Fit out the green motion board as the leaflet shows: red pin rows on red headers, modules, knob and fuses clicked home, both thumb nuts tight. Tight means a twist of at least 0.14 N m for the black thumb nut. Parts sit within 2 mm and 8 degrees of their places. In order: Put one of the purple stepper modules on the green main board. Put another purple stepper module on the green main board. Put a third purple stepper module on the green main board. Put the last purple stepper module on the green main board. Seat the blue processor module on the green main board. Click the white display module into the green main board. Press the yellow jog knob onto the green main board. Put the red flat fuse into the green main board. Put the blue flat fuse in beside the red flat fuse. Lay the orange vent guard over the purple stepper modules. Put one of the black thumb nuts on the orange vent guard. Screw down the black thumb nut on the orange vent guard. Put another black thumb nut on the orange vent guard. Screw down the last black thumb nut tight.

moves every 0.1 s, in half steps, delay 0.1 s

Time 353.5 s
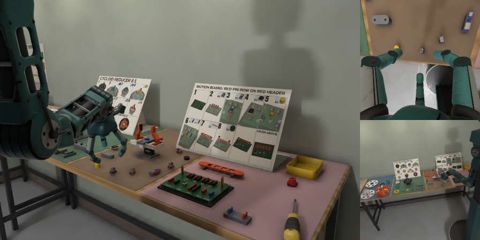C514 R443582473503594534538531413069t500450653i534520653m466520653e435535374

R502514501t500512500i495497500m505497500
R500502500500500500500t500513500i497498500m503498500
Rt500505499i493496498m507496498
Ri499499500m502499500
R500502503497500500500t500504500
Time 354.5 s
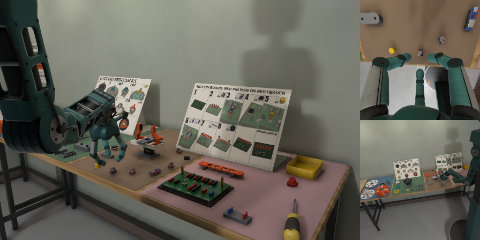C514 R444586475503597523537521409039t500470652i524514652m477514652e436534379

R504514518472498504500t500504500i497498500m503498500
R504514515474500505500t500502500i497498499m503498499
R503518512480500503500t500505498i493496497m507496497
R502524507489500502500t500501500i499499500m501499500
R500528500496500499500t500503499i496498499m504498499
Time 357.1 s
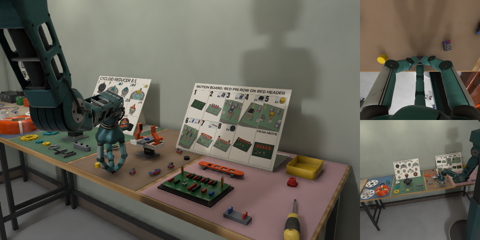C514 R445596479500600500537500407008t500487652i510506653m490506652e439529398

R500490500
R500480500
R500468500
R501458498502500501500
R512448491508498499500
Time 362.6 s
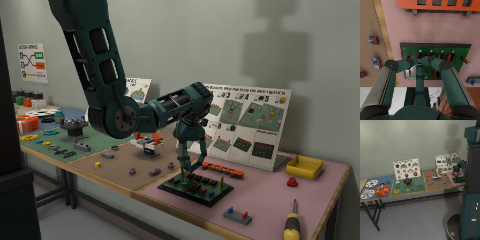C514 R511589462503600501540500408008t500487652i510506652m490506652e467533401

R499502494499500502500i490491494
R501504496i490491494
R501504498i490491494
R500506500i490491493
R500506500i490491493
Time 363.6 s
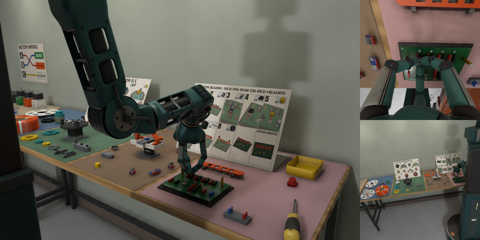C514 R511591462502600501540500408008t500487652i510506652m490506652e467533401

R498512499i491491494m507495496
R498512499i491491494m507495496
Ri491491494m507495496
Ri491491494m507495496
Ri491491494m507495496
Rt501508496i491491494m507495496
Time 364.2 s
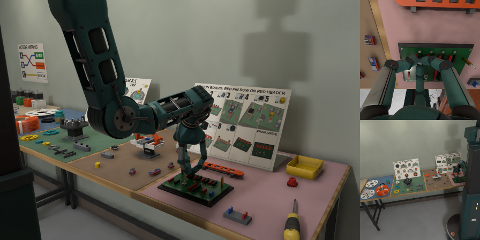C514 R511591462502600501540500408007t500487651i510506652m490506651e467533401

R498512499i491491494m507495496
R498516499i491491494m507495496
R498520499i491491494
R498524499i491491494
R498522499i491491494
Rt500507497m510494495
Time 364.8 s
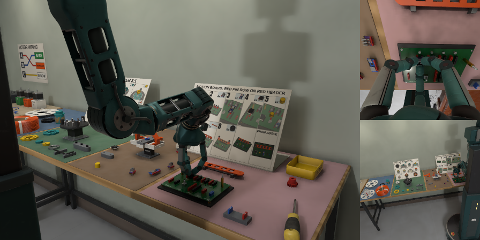C514 R511592462502600501540500408008t500487651i510506651m490506651e468533401

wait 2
R500514500
R498508499
R500504500
R500500500499502502500t500506498i492495496m507496497
Rt500502499i497498499m502499499
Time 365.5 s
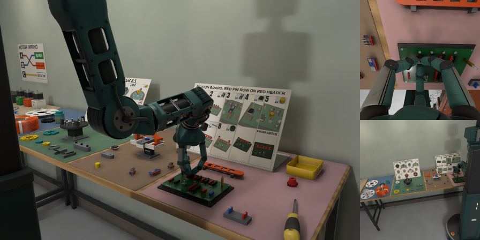C514 R511592462502600501540500408008t500487651i510506652m490506651e467533401

Rt500500499i500500499m499500500
Rt500499500i501500500
Rt500499500m499501500
hold
R500498500i500500499
R500488500
R500474500t500500499
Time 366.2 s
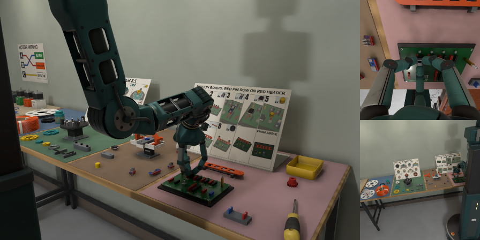C514 R511592462502600501539500408012t500485652i512507652m488507652e467533401

R500462500
R499452502501498498500t500497500i504502501m497502500
R496440505508496496500t500492501i508505501m493504500
R490434510513494492500
R486444515520492487500t500495501m495503501
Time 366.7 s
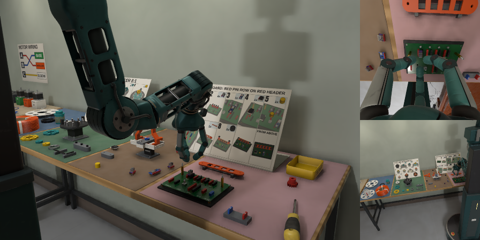C514 R510579462504600505541503409022t500480652i516509652m484509652e467533400

R483460520522490484500m497502501
R484482518522490484500
R487502518522492484500
R490518513516494489500
R495524506508496493500
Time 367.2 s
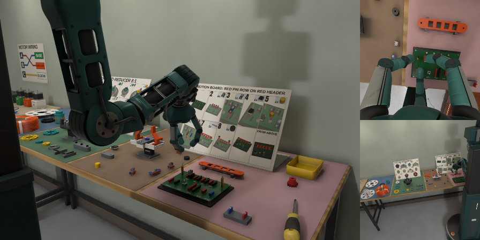C514 R506573467516595525549514414029t500477652i520511652m480511653e460534394

R499516502
R500506500
hold
hold
R498488503t500497500i503502500m497501500
R492478507502496501500t500493500i507504500m494504500
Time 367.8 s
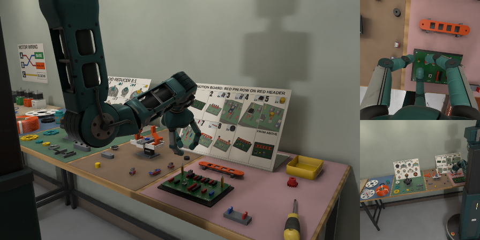C514 R506575468518595527550515415029t500477652i520511652m480511653e458535392

R477474520501488498500
R461480536501480498500
R450506547501474498500
R449536552501474498500
R464554545501480498500
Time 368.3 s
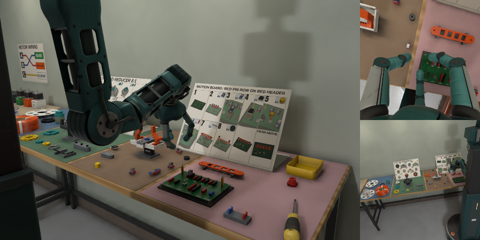C514 R498572475515594530561515422044t500470653i526515652m474515653e459535394

R480560533501488498500
R494552518
R500534507502498501500
R500516503
hold
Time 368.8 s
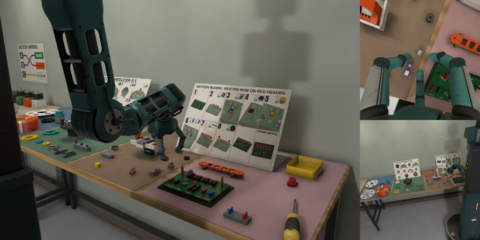C514 R493585483513594532569515429044t500470652i527515652m474515653e460534397

hold
hold
R502502501496500502500i499499500
R502504504490498503500t500502500m502499500
R504506511485496504500t500503499i498499499m503498499
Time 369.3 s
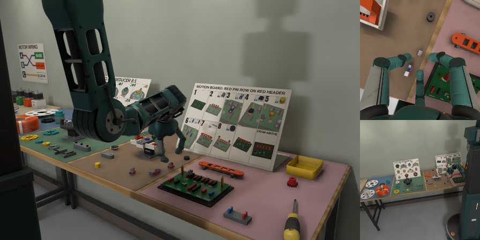C514 R493586483512595530569514429044t500470653i526515652m474515653e461534398

R505510514480496507500t500506498i494496498m508496497
R507512518474496511500t500503500i497498500m503498500
R507514518472496511500t500503501i498499501m502499501
R507514518473496510500i499499501
R505514514477496508500t500501500i498499500m502499500
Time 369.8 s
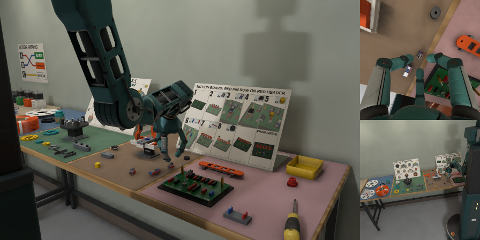C514 R494589486504599509571504430033t500475652i522513652m479512652e468531411

R503520510485496506500t500505498i493496498m508495497
R502528504t500501500i499500500m501499500
R500528500499500502500t500499501m498501501
R500522500t500498501
R500512500i501501501
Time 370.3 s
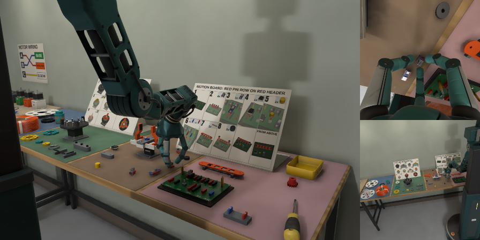C514 R494595488500600500573500431029t500477652i520511652m481511652e473527420

hold
hold
Rt500503500i498499500m503498500
Rt500505500i496498500m505497500
Rt500505500i496498500
Rt500505500i496498500m505497500
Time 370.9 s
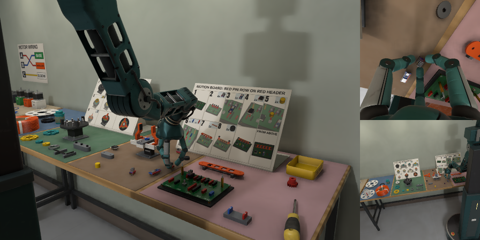C514 R494596488500600500573500431024t500480652i518511652m483510653e473527420

Rt500505500i496497500m505497500
Rt500505500i496497500m505497500
Rt500505500i496497500m505497500
Rt500505500i495497500m505497500
Rt500501499i497498498m503498498
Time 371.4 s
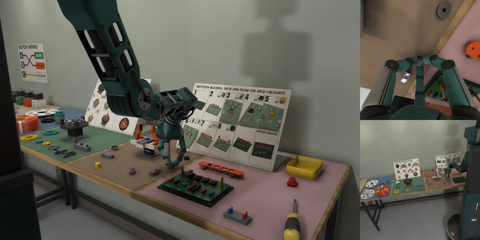C514 R494596488500600500573500431012t500487653i514508653m488507654e473527420

Rt500504497i493496496m507496495
Rt500508495i489494493m511494492
Rm511493493
Ri489494494
hold
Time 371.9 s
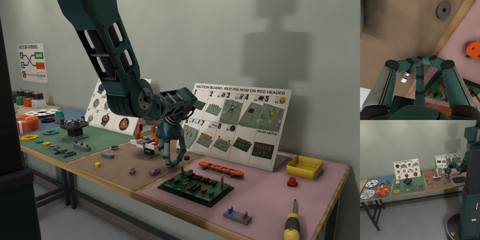C514 R494596488500600500573500431009t500488652i513507652m490506652e473527420

hold
R500490500
R502476501
R501460498501498498500
R504448495504496498500
R510444487510488493500
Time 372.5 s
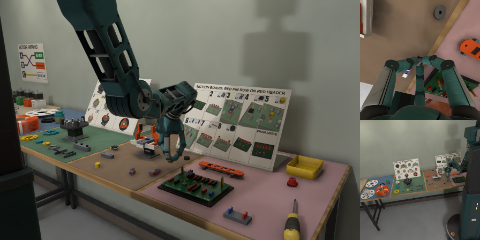C514 R495590488501600501573500432009t500488652i513507652m490506652e473527419

R516446479517480488500
R518456473521476486500
R520468473522476484500
R519478474519476484500
R517482478516478485500
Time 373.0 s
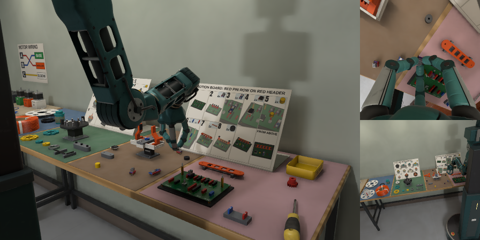C514 R500578482511597520585501447009t500488652i513507652m490506652e470531410

R514488485512484487500
R510492490507490490500
R505498494504496495500
Ri489493494m510494495
hold
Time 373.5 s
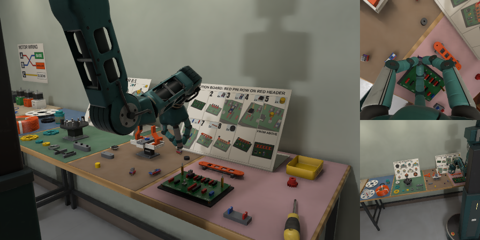C514 R502575479516594530590498457009t500488652i513507652m490506652e467532405

hold
R510498513497490498500
R525498526494480495500
R546498542493464490500
R561500555489450484500
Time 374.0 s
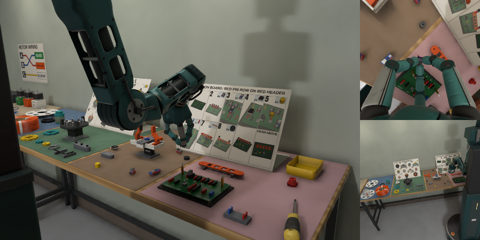C514 R506575483516594529594494467009t500488652i513507652m490506652e471531409

R566498559490442480500
R562498554491438476500
R556498542490436473500
R548496533489438474500
R542496524488438476500
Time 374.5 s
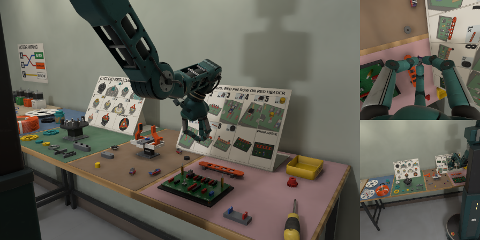C514 R522575497519593531594473523009t500488652i513507652m490506652e486518430

R537498517486436475500
R530500507485436476500i489492493
R522500497485436476500
R512500487484438478500
R505502476482438477500i489492493
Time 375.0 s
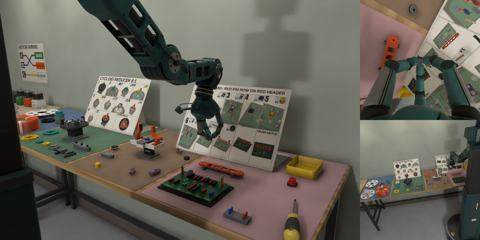C514 R531575500521593531557462573009t500488652i513507652m490506652e491507440

R500502467482438477500i489492493
R494502458481436478500i489492493
R487504448479438482500i489492493
R480506440478438486500i489492493
R473508432476438492500i489492493
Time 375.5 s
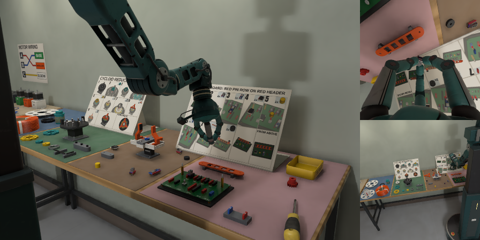C514 R529576488521594528498472596009t500488652i513507652m490506652e483516434

R469510427471438498500i489492493
R464512421470440507500i489492493
R463516420469442514500i489492493
R463524420471446518500i489492493
R464530428476454519500i489492493
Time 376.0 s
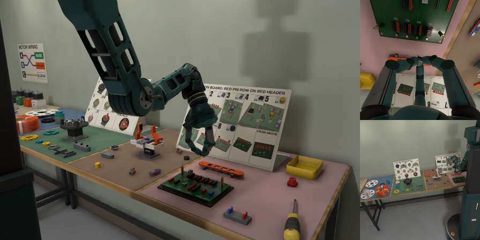C514 R521579467504599511446493584009t500488652i513507652m490506652e474526421

R475538454485470514500i489492493
R489540482494488505500i489492493
R496534495i489492493m509494495
R499526502i489492493m509494495
R499514502i489492493m509494495
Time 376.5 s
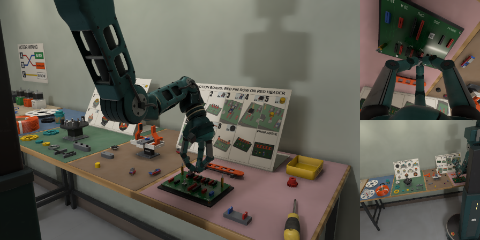C514 R516588458495600501432496573009t500488652i513507652m490506652e471529415

R500504500i489492493m509494495
Ri489492493m509494495
Ri489492493m509494495
Ri489492493m509494495
R500500500501498498500i489492493m509494495
Ri489491493m509494495
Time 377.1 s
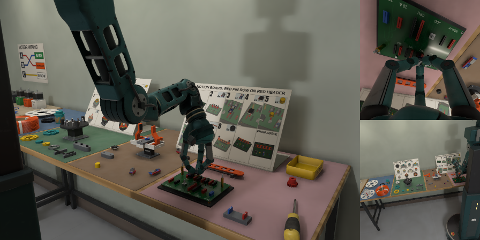C514 R516590458496600501432496574009t500488652i513507652m490506652e471529415

R500502500500498500500i489491493m509494495
R500506500i489491493m509494495
R500508500i489491493m509494495
R500506500i489491493m509494495
R500506500i489491493m509494495
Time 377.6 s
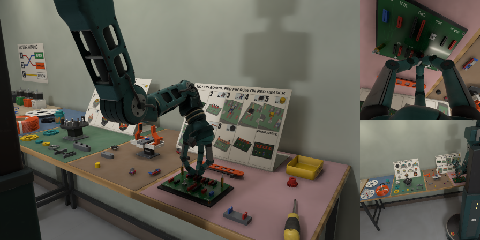C514 R516591458496600502431496573009t500488652i513507652m490506652e471529414

R500508500i489491493m509494495
R501508498i489491493m509494495
R501510498i489491493m509494495
R501512498i489491493m509494495
R501512498i489491493m509494495
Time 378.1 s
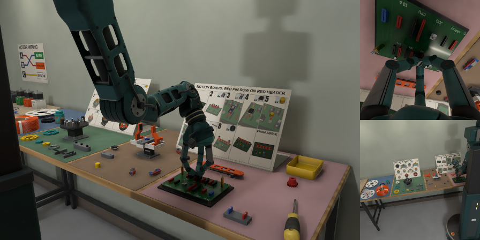C514 R516591458496600502431496573009t500488652i513507652m490506652e471529414

Ri489491493m509494495
Ri489491493m509494495
Ri489491493m509494495
Ri489491493
R501512498i489491493
R501516498i489491493
R501518498i489491493
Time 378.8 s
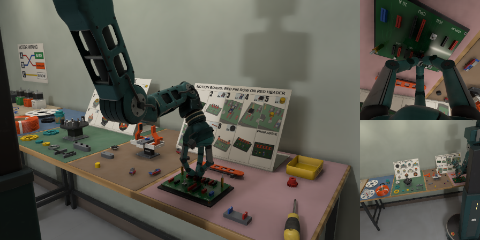C514 R516592458496600502431496573009t500488651i513507652m490506652e471529415

R501522498i489491493
R501522498i489491493
Ri489494495m510494495
hold
hold
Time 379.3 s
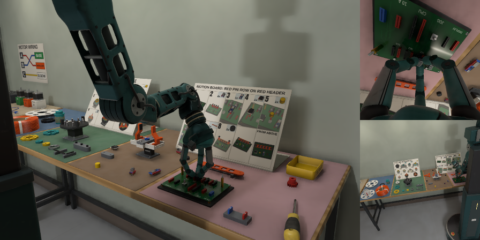C514 R516593458496600502431496573009t500488651i513508652m490506651e471529415

R501514498
R500510497
R500504497
R500500497t500505498i492495496m508495496
Rt500502499i497498498m503498498
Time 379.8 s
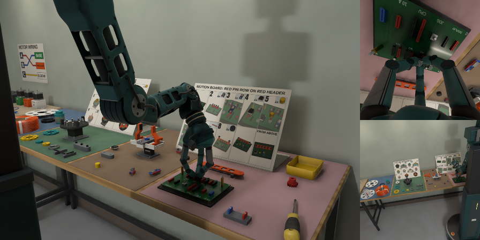C514 R516593458496600502431496573009t500488652i513507652m490506652e471529414

Rt500499500i501500500m499500500
Ri501501500m499501500
R500500500t500499500i501501500
hold
R500498500m500500499
R500486500
R500472500501498498500t500498499i502501499m499501499
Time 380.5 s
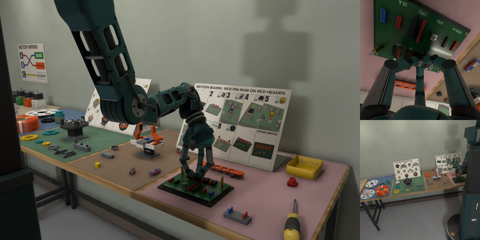C514 R516592458496600502431496573013t500486652i515509652m488507652e471529414

R502458501505492494500t500492500i506504500m493504500
R503454502510484487500t500492501i505503501
R508458506516468479500t500494501i504502501m494504501
R510464510516452472500
R513470512512442471500t500498500
